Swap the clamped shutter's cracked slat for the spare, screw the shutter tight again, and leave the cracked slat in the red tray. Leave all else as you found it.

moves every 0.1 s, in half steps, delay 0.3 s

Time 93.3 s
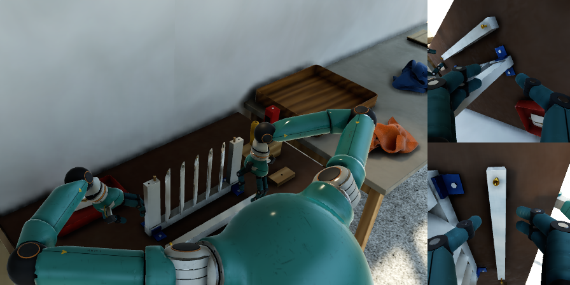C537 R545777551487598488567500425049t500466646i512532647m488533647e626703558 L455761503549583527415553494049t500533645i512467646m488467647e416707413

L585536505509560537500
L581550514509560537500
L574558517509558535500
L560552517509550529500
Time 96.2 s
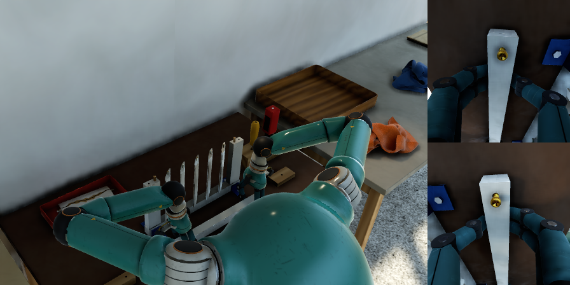C537 R545790551486598489565501424022t500480645i512518646m488518646e625709559 L492791506513598512435500576022t500521644i512482646m488482646e426720453

R502418499 L502418499
R502400499 L500400497
R502392499 L500392497e496432498
R500388500e508452491 L500388497e502426499
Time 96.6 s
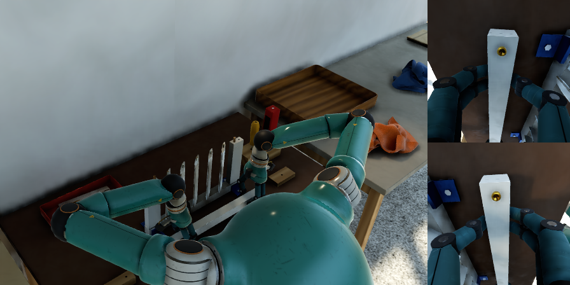C537 R545781552486598489565501424022t500480645i512518646m488518646e626706558 L492782506513598512435500576022t500521644i512482646m488482646e425717453

R500390500 L500390497
R500388503 L497390500500498500500
R497396505 L493396504
R483404523 L480404520
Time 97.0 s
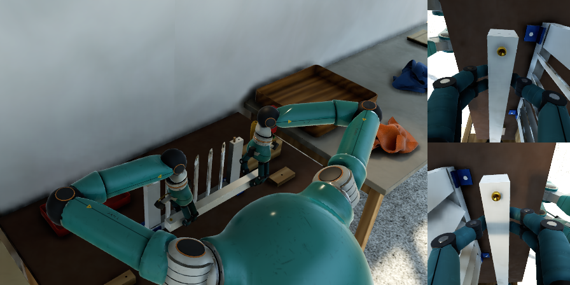C537 R545758551486598490565501424022t500480645i512518646m488518646e628696556 L492758505513598512435499576022t500521644i512482646m488482646e425703453

R469418538 L467420535
R459444550 L456444547
R454468557e443498520 L451466554
R458488553e451500517 L456488547
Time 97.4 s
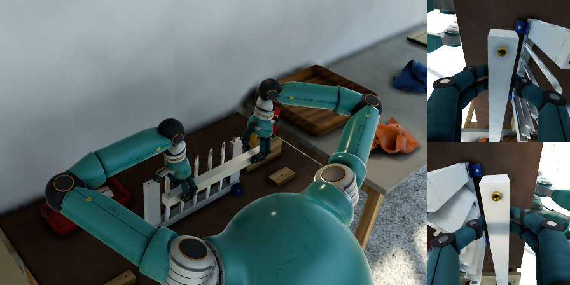C537 R543736554486598489565501424022t500480645i512518646m488518646e626690555 L489736508513598512434499575022t500521644i512482646m488482646e426691452

R469498541 L465500536
R484502525 L479502521
hold
R501502504
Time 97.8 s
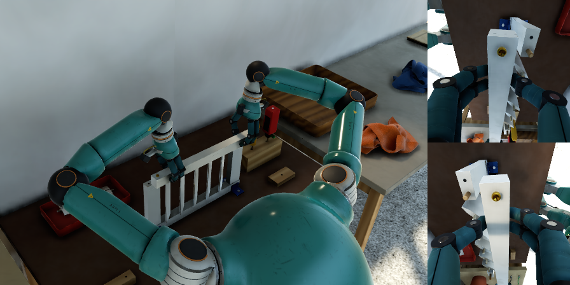C537 R534729564487598489566500425022t500480645i512518646m488518646e615690560 L480730519514598512434500575022t500521644i512482646m488482646e428689454

hold
hold
R487506519 L483508515
R477510534 L473512529
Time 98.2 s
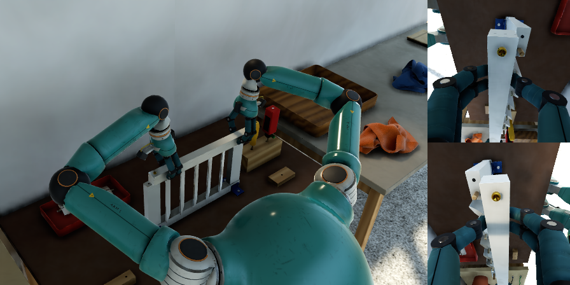C537 R532729566486598489566501425022t500480645i512518646m488518646e612690561 L479730520513598512434500575022t500521644i512482646m488482646e428689455

R474512537 L471512531
R480512531 L477510525
R490512519 L485512513
R498514507 L493514504
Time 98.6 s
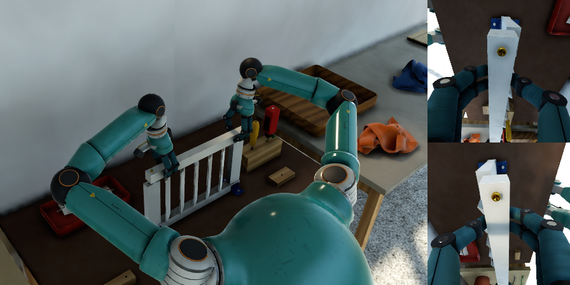C537 R529730570486598489566500425022t500480645i512518646m488518646e609691562 L476731524513598512434500575022t500521644i512482646m488482646e428690456

R501516504 L497518500
R501518504 L497520500
hold
R501506504 L497506500500500500500
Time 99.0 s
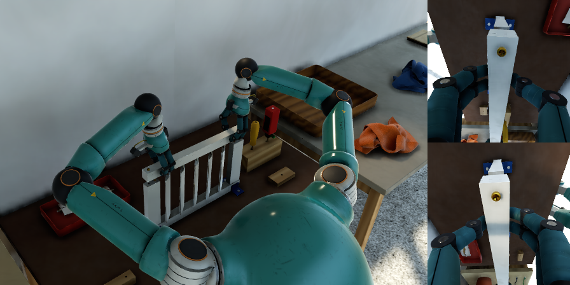C537 R527732573487598489566500425022t500480645i512518646m488518646e606692563 L473733527513598512434500575022t500521644i512482646m488482646e429691457

hold
hold
R501510504 L497510500
R501514504 L497516500
R501518504 L496518501
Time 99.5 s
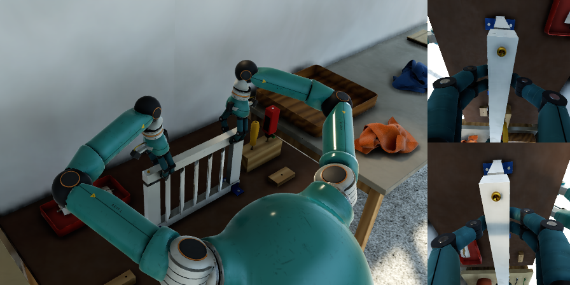C537 R527734573487598489566501425022t500480645i512518646m488518646e606693563 L473735527514598512434500575022t500521644i512482646m488482646e429692457

R501518504 L496516501
R501516504 L497516500
R501512504 L497514500
R501510504 L497510500
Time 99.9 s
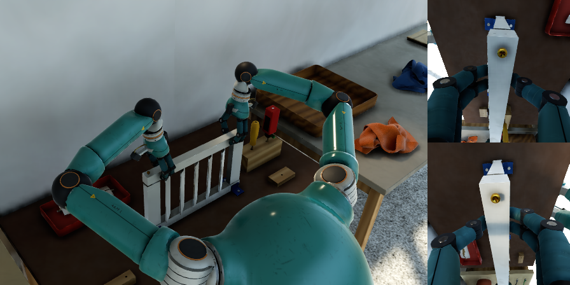C537 R527736573487598489566501425022t500480645i512518646m488519646e606694563 L473737527514598512434500575022t500521644i512482646m488482646e428693457

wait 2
Rt500514495i500488496m500489496 Lt500486495i500510496m500511496
R501510504t500499500i500499500m500499500 Lt500501500i500501500m500501500
Rt500499500i500501500m500501500 Lt500501500i500499500m500499500
Rt500498500i500503500m500502500 Lt500502500i500497500m500497500
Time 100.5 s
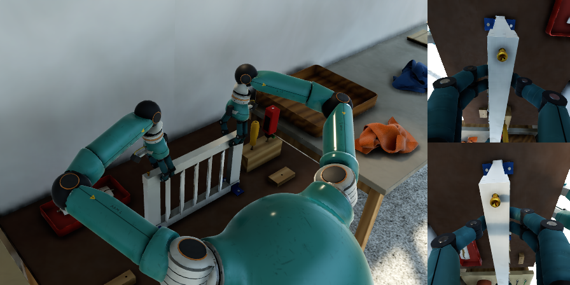C537 R527737573486598489566501425022t500479645i512518646m488519646e607694563 L473738527514598512434500575022t500521644i512482646m488482646e428694457

Rt500497500i500504500m500504500 Lt500503500i500496500m500496500
R498504501t500495500i500506500m500506500 Lt500503500i500496500m500496500
Ri500505500m500506500
Rm500503500 L500502500i500497500m500496500
Lt500501500i500497500
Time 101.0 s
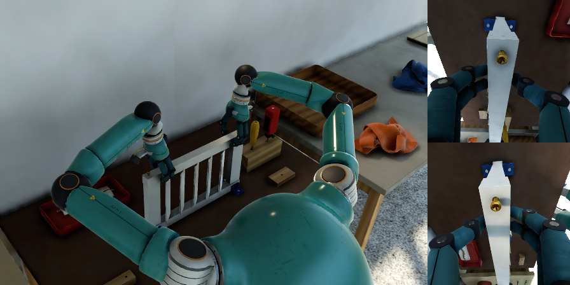C537 R527738574487599489565500424028t500477645i512522647m488522646e607695563 L473739527513598512434500575028t500524645i512479646m488479646e428695457

hold
hold
Lt500501500
hold
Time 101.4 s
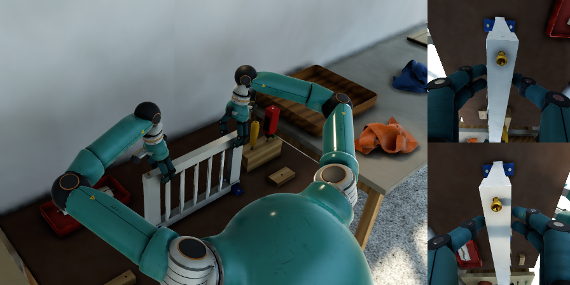C537 R527739574487599489565501424037t500472645i512526647m488526646e607695563 L473739527513598512434500575035t500526645i512475646m488474646e428695456

hold
R500480500t500491500i500509500m500509500 L500482500t500509500i500491500m500491500
R501458502t500483500i500517500m500517500 L500462500t500518500i500482500m500482500e506474500
R507442505500502500500t500482500i500518500m500518500 L504446502t500520500i500480500m500480500
R515444511498508501500 L508440506502500499500
R531460526500526506500 L520440517511502488500t500507500
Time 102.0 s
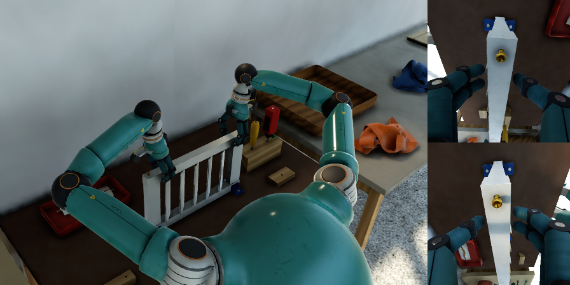C537 R527736574487599489565501424045t500468645i512530647m488530647e607694563 L473736527513598512434500575045t500531645i512470646m488470647e428694457

R546482540499544508500 L531444529520502474500i500497500
R554494546501550510500 L540450537526504469500
R559500552501552510500 L545454543529504466500
R560502553501554510500 L543462540525504470500
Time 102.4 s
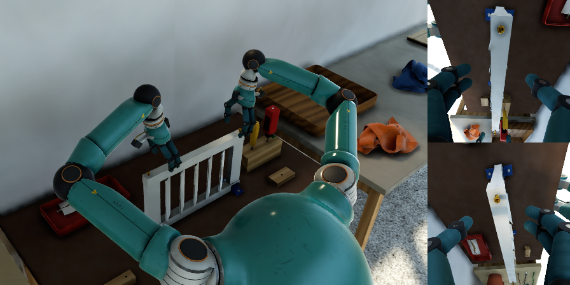C537 R532726578482598491554502416075t500453645i512545647m488545647e609690561 L476724530519597517435500576078t500548645i512453646m488453647e430688457

R560504553501554510500 L532472530520502477500
R559502552501552510500 L517484517512502487500
R559502552501552510500
R559502552501552510500
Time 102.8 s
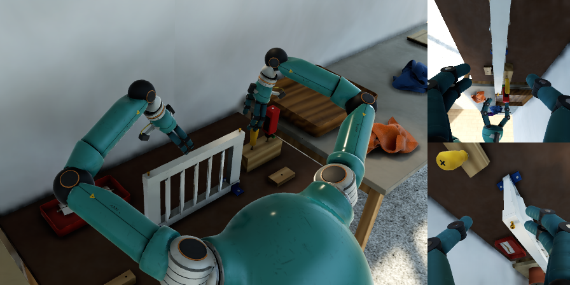C537 R544726589473596501516505401075t500453645i512546647m488545646e623689557 L486714539541585534437500577079t500549645i512452646m488453646e429691458

R558502550499552508500 L500500500
R559502552499554508500
R559504552501554510500
R558504550501552510500
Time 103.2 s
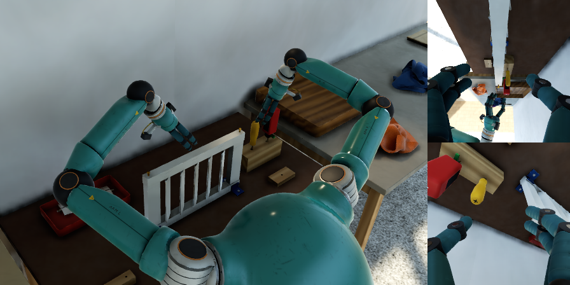C537 R557726601469594513476505403075t500453645i512546647m488545646e634688551 L487713540544582536437499578079t500549645i512452646m488453646e429693458

R558502550502550509500
R548502543501544507500
R539502532500534506500
R520502517501518504500
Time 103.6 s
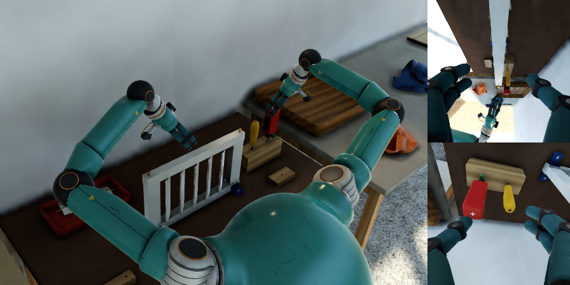C537 R570727613470592525440502420075t500453645i512546647m488545646e640687546 L487713540544582536437499578079t500549645i512452646m488453646e429693458

R505500506501506502500
hold
hold
R494520505t500505500i500496500m500496500
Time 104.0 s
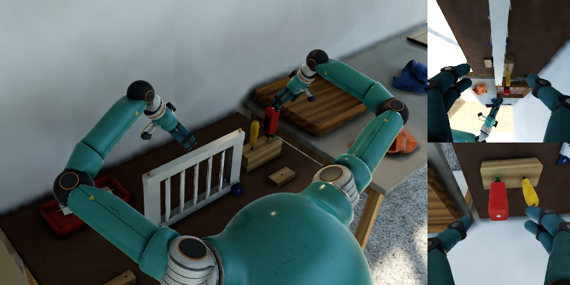C537 R577727619472590532424500435075t500453645i512546647m488545646e642687544 L487713540544582536437499578079t500549645i512452646m488453646e429693458

R488544513t500506500i500495500m500495500
R483564520m500495500
R479570524t500505500i500495500m500495500e480514520
R479570524t500505500i500495500m500495500e479512518
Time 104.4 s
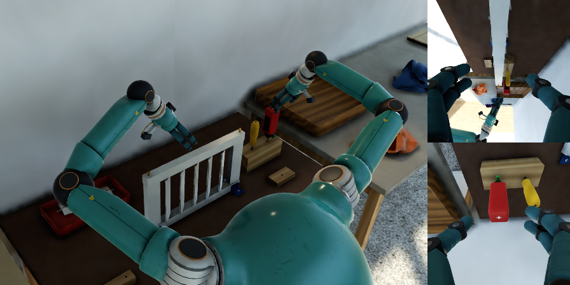C537 R576730620472591532424500435072t500455645i512544647m488544646e642687545 L487713540544582536437499578079t500549645i512452646m488453646e429693458

R480564523t500505500i500495500m500495500e479520521
R485556519t500505500i500495500m500495500e482524519
R489542515t500505500i500495500m500495500e485514513
R494524508502500499500t500504500i500495500m500495500
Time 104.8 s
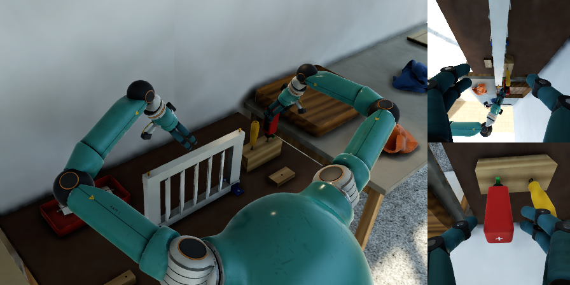C537 R572745625472591532424500434060t500461645i512538647m488538646e638690549 L487713540544582536437499578079t500549645i512452646m488453646e429693458

Rt500504500i500495500m500495500
Rt500504500i500495500m500495500
Rt500504500i500495500m500495500
Rt500504500i500495500m500495500
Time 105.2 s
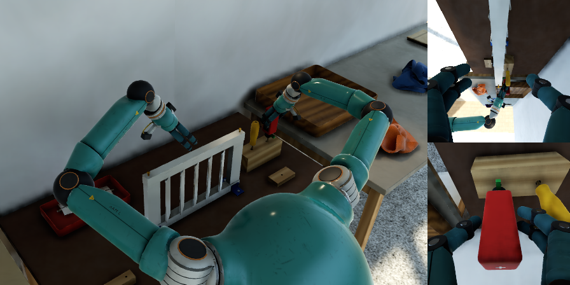C537 R570753627473591532424500434049t500467645i512533647m488533647e635694552 L487713540544582536437499578079t500549645i512452646m488453646e429693458

Rt500504500i500494500m500495500
Rt500501501i500499500m500501500
R500500500t500510498i500492498m500493498
Rt500521493i500484495m500484495
Rt500529488i500477492m500477493
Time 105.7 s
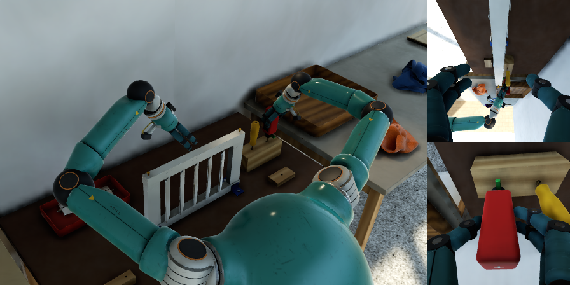C537 R569752627473591532425500434040t500471645i512528647m488527647e635694552 L487713540544582536437499578079t500549645i512452646m488453646e429693458

Rm500478493
Rt500528488i500476492m500477492
R500496500
R500488500
R500472500
R500448500
R500424497
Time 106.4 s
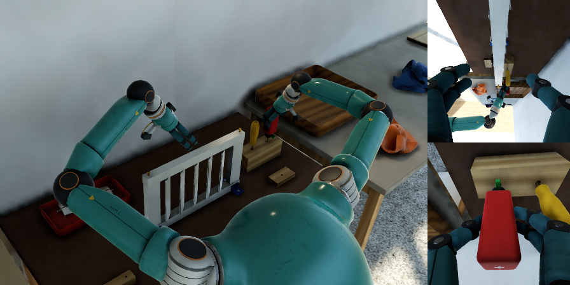C537 R569752627473591532425500434036t500474645i512527646m488526646e635694552 L487713540544582536437499578079t500549645i512452646m488453646e429693458

R500404497
R499396496
R495396483500496500500
R492404470500490500500
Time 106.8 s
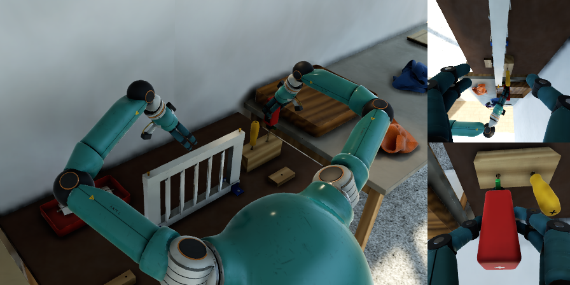C537 R569740627473591532424500434036t500474645i512527646m488526646e635692551 L487713540544582536437499578079t500549645i512452646m488453646e429693458

R490410453500484500500
R487418440500478500500 L504498502502498499500
R482424431500474500500 L526490514506490495500
R473428427498474501500 L549482529512480492500
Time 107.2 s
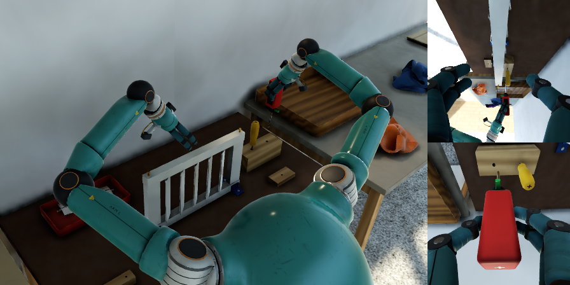C537 R568718622471591531428500431036t500474645i512527646m488526646e633688551 L487713540544582536437499578079t500549645i512452646m488453646e429693458

R461436428498474501500 L574472544518472490500
R449444430499474498500e478480506 L587464554522466486500
R439450431499474498500e470480511 L594460558524462485500
R431454433500476500500 L594460558524462485500
